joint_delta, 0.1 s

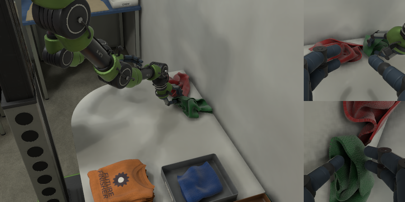R joints -39 26 42 -10 -66 18, 585 110 49, 68 20 -70, 60 39 70, 28, tips 0 -23 146, 12 22 147, -12 22 147. L joints 48 -14 87 72 -106 -13, 429 269 171, 90 -36 -25, -37 -93 -1, 40, tips 0 29 145, 12 -28 147, -12 -28 147. Torso joints 777. Base. Camera 61 -1103 1152, 23 72 -65, 95 -30 0

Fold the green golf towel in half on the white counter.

R503527453498521502499t500500500i500500500m500501500 Lt500500500i500500500m500500500
